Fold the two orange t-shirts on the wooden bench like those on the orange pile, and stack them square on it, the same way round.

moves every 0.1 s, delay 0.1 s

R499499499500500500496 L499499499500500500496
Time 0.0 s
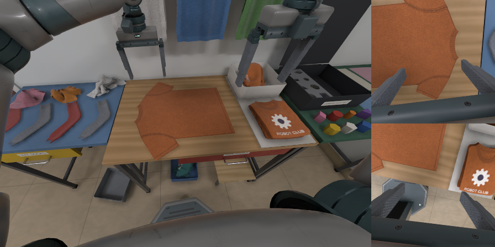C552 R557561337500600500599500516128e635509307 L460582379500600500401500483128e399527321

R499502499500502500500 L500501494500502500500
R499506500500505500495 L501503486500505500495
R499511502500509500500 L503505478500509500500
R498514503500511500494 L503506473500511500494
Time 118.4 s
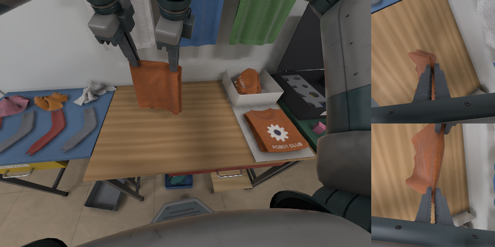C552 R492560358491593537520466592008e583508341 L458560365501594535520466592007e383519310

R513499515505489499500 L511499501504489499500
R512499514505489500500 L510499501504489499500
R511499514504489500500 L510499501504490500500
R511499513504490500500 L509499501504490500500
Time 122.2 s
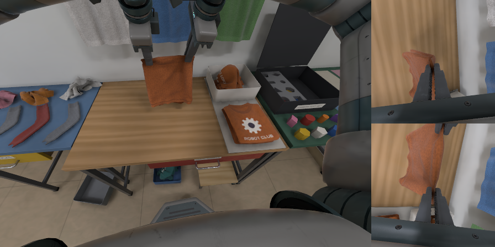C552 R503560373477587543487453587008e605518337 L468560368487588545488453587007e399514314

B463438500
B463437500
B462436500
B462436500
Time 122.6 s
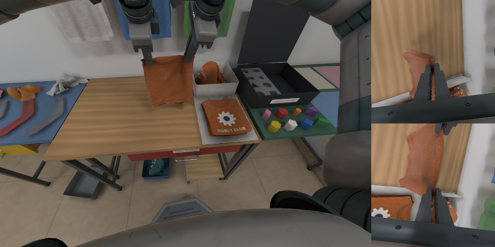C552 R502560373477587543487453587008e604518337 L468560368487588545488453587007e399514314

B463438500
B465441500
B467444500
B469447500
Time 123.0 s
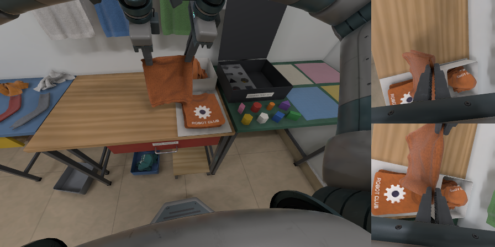C552 R502560373477587543487453587008e603518338 L468560368487588545488453587007e398514314

B472452500
B475458500
B479464500
B483471500
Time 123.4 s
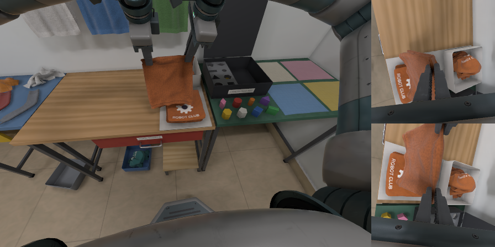C552 R502560373476587543487453587008e602518338 L468560368487588545488453587007e397514315

B487478500
B491486500
B496493500
hold
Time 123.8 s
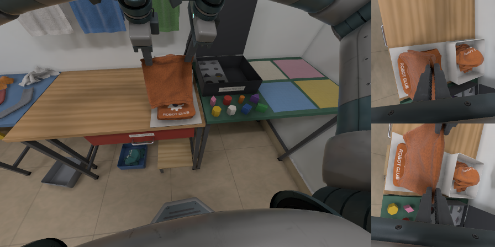C552 R502560373476587543487453587008e600518339 L467560368487588545488453587007e395514315

hold
hold
hold
hold
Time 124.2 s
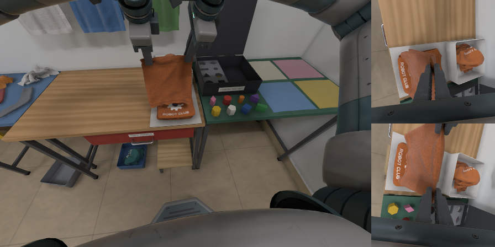C552 R502560373477587543487453587008e601518338 L468560368487588545488453588007e396514315

hold
hold
hold
hold
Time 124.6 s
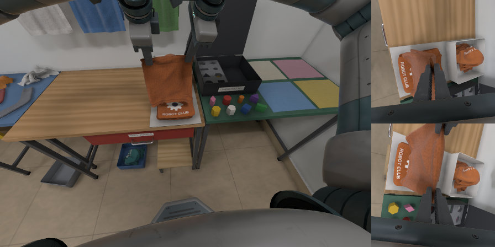C552 R502560373477587543487453587008e601518338 L468560368487588545488453587007e396514315

hold
hold
hold
hold
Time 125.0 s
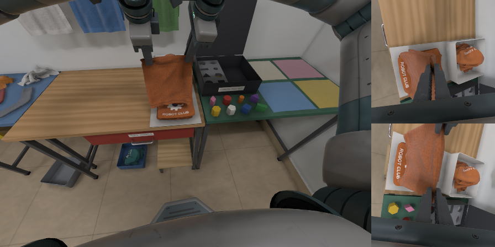C552 R502560373477587543487453587008e601518339 L468560368487588545488453587007e396514315

hold
hold
hold
hold
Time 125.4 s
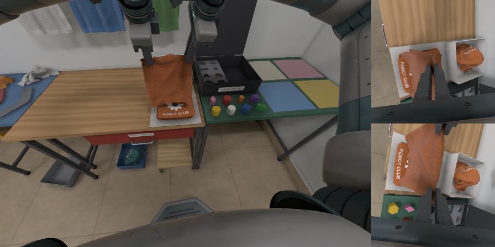C552 R502560373477587543487453587008e601518339 L468560368487588545488453587007e396514315

hold
hold
hold
hold
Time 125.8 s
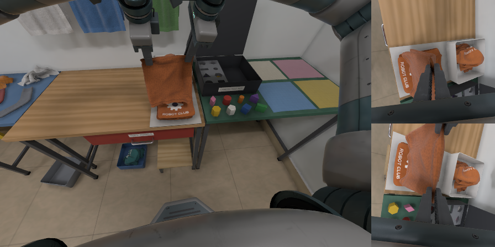C552 R502560373477587543487453587008e601518339 L468560368487588545488453587007e396514315

hold
hold
hold
hold
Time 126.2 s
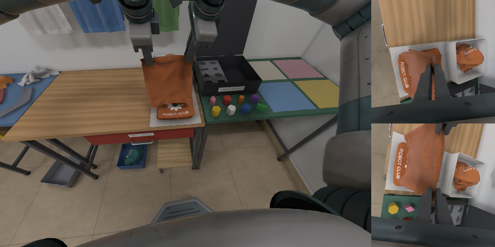C552 R502560373477587543487453587008e601518339 L468560368487588545488453587007e396514315

hold
hold
hold
hold
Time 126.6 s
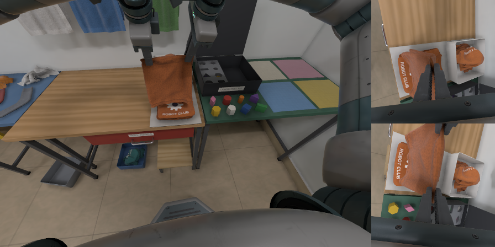C552 R502560373477587543487453587008e601518339 L468560368487588545488453587007e396514315

hold
hold
hold
hold
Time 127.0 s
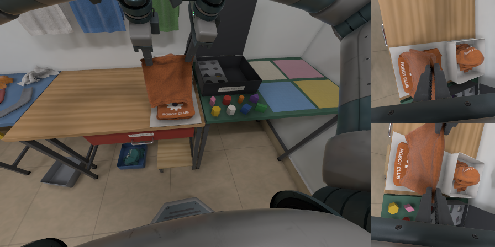C552 R502560373477587543487453587008e601518339 L468560368487588545488453587007e396514315

hold
hold
hold
hold
hold
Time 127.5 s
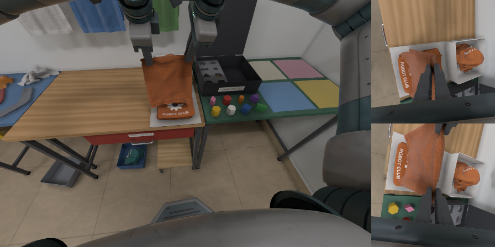C552 R502560373477587543487453587008e601518339 L468560368487588545488453587007e396514315

hold
hold
hold
hold
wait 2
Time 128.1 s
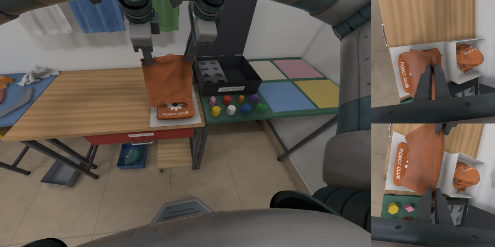C552 R502560373477587543487453587008e601518339 L468560368487588545488453587007e396514315

hold
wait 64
R500499507 L499499507
R499499516501500500500 L499498516
R499500525 L498499525501499501500
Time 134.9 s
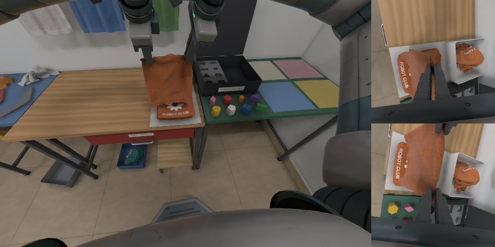C552 R502560375477587544487453587008e601519339 L468560370487588545488453588007e396514316

R498500529501500501500 L498499530
R499500532502500501500 L498499532502500501500
R499498533 L498498533502500500500
R498498535 L498498534503500500500
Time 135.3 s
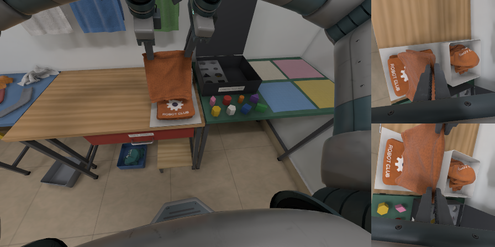C552 R502560386476586545488452587008e599521340 L467560381486588546488452587007e399516318

R497498535502501500500 L498499535
R498499536503501500500e488504506 L498499537503500500500
R498499536e489503505 L497500537503500500500
R499499535503500500500 L498499535
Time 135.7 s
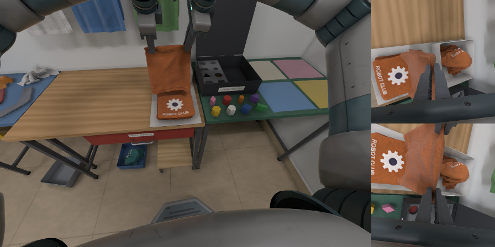C552 R501560399476585546488450586008e596523342 L467560394486587548488450586007e403518320

R499499534503500501500 L498499533503500500500
R499499532503500501500 L498499532503500500500
R498499530503500501500 L498499530504500501500e514503506
R498499527503500500500 L498499527
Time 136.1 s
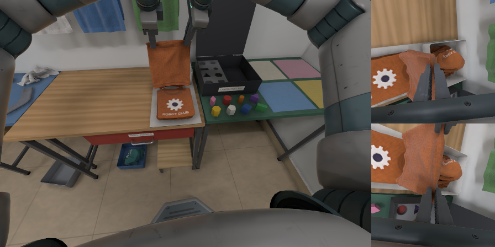C552 R501561412476584548489448585008e592524343 L466561407486585550488448585007e408519322

R498499524504500500500 L498498524504500500500
R499499520 L499499520504500500500
R499499517503500500500 L499500517
R499499513503500500500 L499500513503500500500
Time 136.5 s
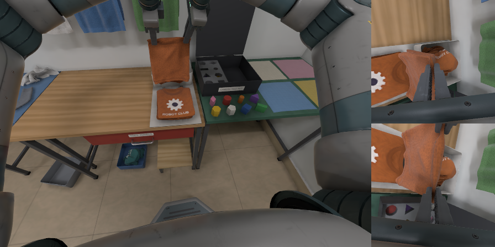C552 R501561419476582551488445583008e590526345 L466561414486583553489445583007e411520324

R499500509504500501500 L499500510503500500500
R500501505 L499501505504500500500
R500502501503500500500 L500502501
R499506498503500500500 L500506498504500501500
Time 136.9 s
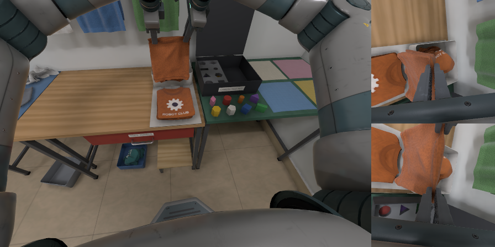C552 R501561421475581554489443581008e590527345 L466561417486582556489443581007e412521324

R499509497503500500500 L500509497
R500512496503500501500 L499512496503500500500
R500511495503500501500 L500511495503500500500
R501511493503500500500e507506499 L500511493503500500500
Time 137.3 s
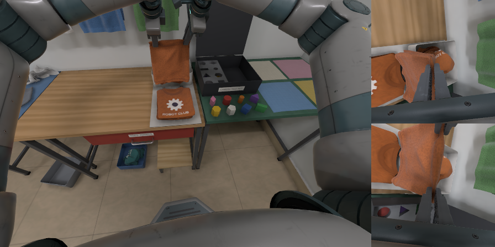C552 R501565421475579556489440579008e592529345 L466565416485580558489440579007e409523324

R500510491503500500500 L500510490503500500500
R501509489503500500500 L500510488503500500500
R501509486503500500500 L501509487503499500500
R501508486503500500500 L501508487503499501500
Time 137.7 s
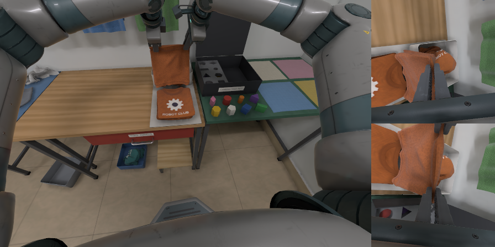C552 R501569417475576559489437577008e595531344 L466569413485578561489437577007e406526324

R502508485503500501500 L501507486503500501500e494502498
R501507486503500501500 L501507485503500501500
R501507486 L501506485503500500500
R501505487502500500500 L501506486
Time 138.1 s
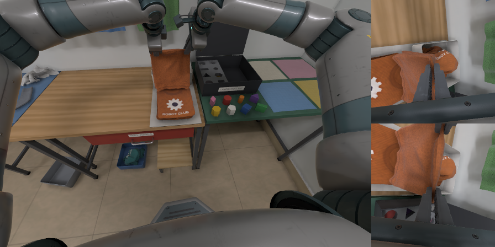C552 R501572413474574562490434575008e598533343 L467572408484575564490434575007e404526323

R501505488 L500505488502500500500
R500503491 L500503492
R500501495501499500500
hold
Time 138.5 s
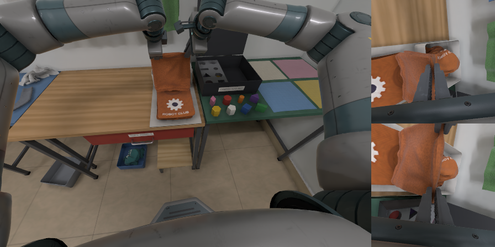C552 R502573410474573563490433574008e600534343 L467573405484574565490433574007e402526322

hold
hold
hold
hold
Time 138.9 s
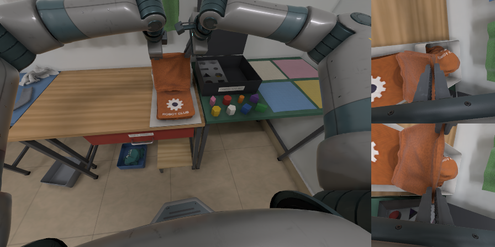C552 R502573410473573563490433574008e600534343 L467573405484574565490433574007e402526322

hold
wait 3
R500499494501501500500 L500500494501500500500
R500500490502501500500 L501501490502500500500
R501502485503501500500 L501502485503500500500
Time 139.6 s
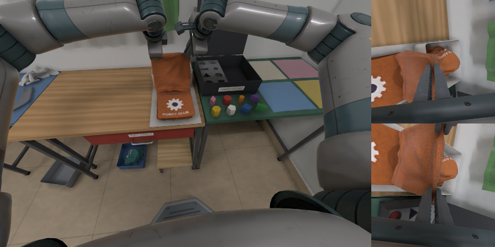C552 R502574408474572564490432573008e601534342 L467574403484574566490432573007e402527322

R502503483503500500500 L502503483503499500500
R503504482503500500500e508502497 L502504482504499501500
R502505480503500500500 L502506481504499501500
R502507479504500500500 L502507479504500501500
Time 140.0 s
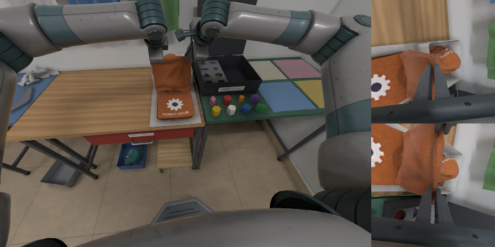C552 R503575403474570566490430571007e603535341 L468575398483571569490430570007e400527322

R502508477505500501500 L502508477504500500500
R503510476505500501500 L502510476505500500500
R503511475506500501500 L503511475506500501500
R503514475506500501500 L503514475507500501500
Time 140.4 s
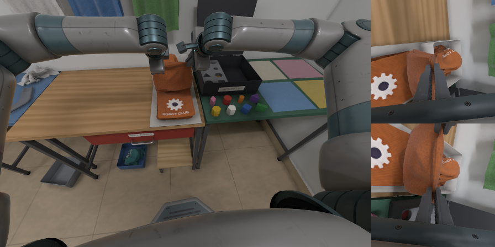C552 R504579396473566570491425566007e606538341 L469579391483567572491426566007e398529322

R503516474507500500500 L503515475507500501500e500508502
R503518475507500501500 L503518475507500501500
R503520474507500501500 L503519474507500501500
R503521475508500501500 L503521474508500501500
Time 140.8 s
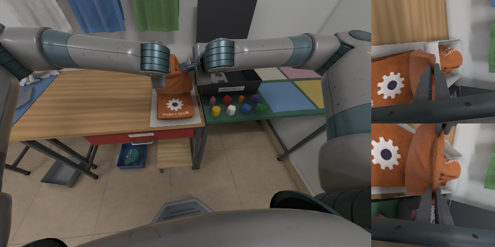C552 R505585387472559576492420560007e608544340 L470585382482560578492420560007e399533322

R502522475508500501500 L503522475508500501500
R502523476508500501500e496524503 L503523476508499501500
R502525477508500501500 L502525477508499502500
R502526478508500501500 L502526478508499502500
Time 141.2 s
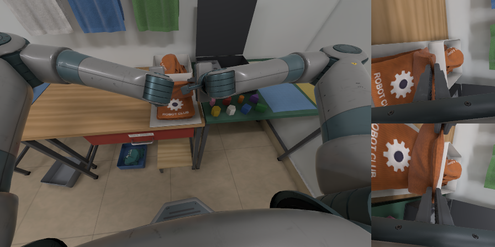C552 R506593379472551581493415552007e608552341 L471593374481552583492415552006e402540325

R502526479508500501500 L502526479508500502500
R502524481508500501500 L502525481508500501500
R502523482508500501500 L502524482507500501500e513524506
R502522483507500501500e497521500 L502523484507500501500e513522505
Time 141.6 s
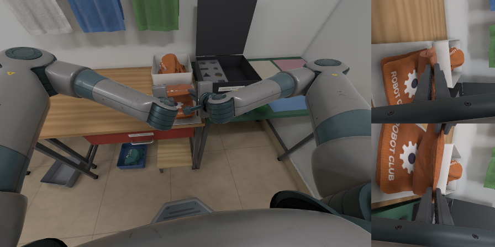C552 R507602373471543585494410543007e606563341 L472602368481544588494410544006e406549327

R501521484507500501500e494527498 L501521485507500501500e513521504
R501519486506500500500 L501520486507500501500e514520504
R501520488506501500500 L501519488506500501500e521503506
R501517490505500500500 L501517490505500501500e529487508
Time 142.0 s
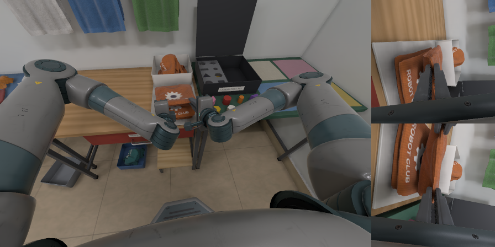C552 R508610368471536588495407537007e604572340 L473610363480537591495407537006e412555329

R501515491505500501500 L501514491505500501500e535475509
R501512492505500501500 L501513491504499500500e536476508
R500511493 L500510493503499500500e535480505
R499507495 L499507496502499500500e524487503
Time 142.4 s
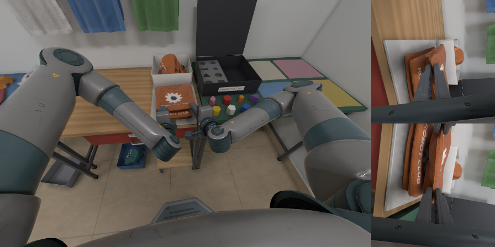C552 R508614366471531590496405531007e603579339 L473615361480532593495405531006e424547332

R499503497501500500500
L499500498
hold
hold
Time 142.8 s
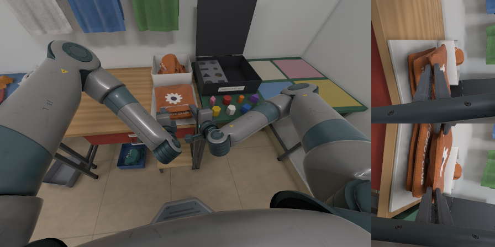C552 R508616365471530591496405531007e603580339 L473616360480531593496405531006e428546332

hold
hold
L499499499
R499499500 L498499499
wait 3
